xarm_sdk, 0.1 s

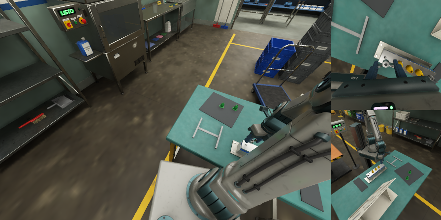R 324 -222 131, 0 0 -100, 18 -98 0, 43. Base. Camera -2 164 688, 62 11 -78, 17 -98 0
arm.set_servo_cartesian([324.0, -221.8, 131.5, -179.9, -0.3, 10.1])
arm.set_gripper_position(330)
base.move(0.0, 0.0, 0.0)

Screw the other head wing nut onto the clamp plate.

arm.set_servo_cartesian([321.6, -219.7, 119.3, -179.9, -0.3, 10.1])
arm.set_gripper_position(244)
